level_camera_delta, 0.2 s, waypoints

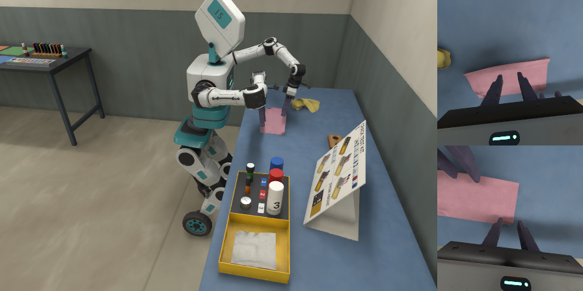R 233 826 1420, 14 99 -3, -22 0 -98, 42. L 363 816 1514, -18 98 5, -25 0 -97, 42. Base. Camera 888, -1 57 82, 100 1 0

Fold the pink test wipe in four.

R504506502500500500500 L490510450499505499500
